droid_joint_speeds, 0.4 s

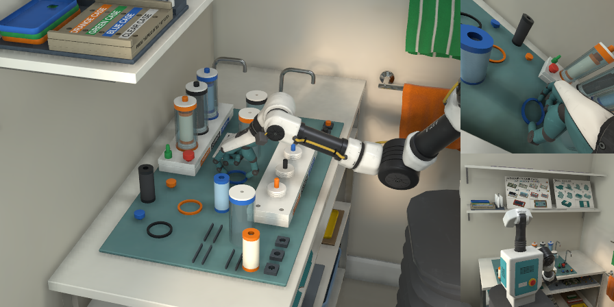R joints 24 26 90 20 -74 10, 556 -410 835, 1 0 -100, 98 -18 1, 31, tips 15 14 114, 16 77 115, 7 44 68, -10 40 61, -21 39 55. Torso joints 320. Base. Camera 373 1238 1889, 10 -85 -51, -99 -11 -1

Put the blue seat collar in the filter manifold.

[-0.01, 0.13, 0.53, -0.06, -0.53, 0.43, 0.84, -0.001, -0.009, 0.005, -0.002, 0.009, 0.006, 0.000, 0.000, -0.009, 0.000, 0.002, -0.006, -0.002, 0.002, -0.006, 0.000, 0.000, 0.000, 0.000]
